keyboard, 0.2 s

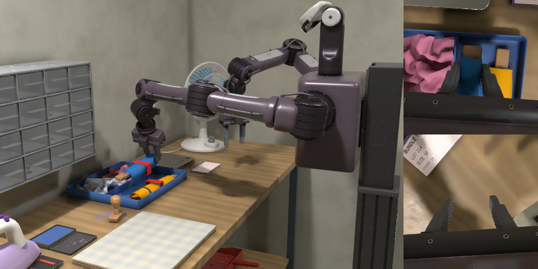R 120 458 1731, 0 100 0, 91 0 41, 57. L -182 489 1644, 11 91 40, 89 9 -44, 31. Base. Camera 1405, 0 24 97, 100 1 0

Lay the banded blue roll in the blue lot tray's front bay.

L> f5 w1 x5
